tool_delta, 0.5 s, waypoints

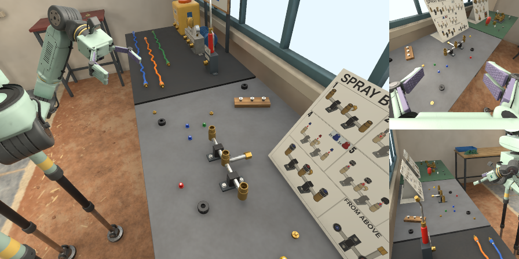R -232 270 573, 72 50 -48, -54 -3 -84, 120. Base. Camera 1313, -5 68 73, 100 8 0

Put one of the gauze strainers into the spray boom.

R501501500500500500500 B510513500
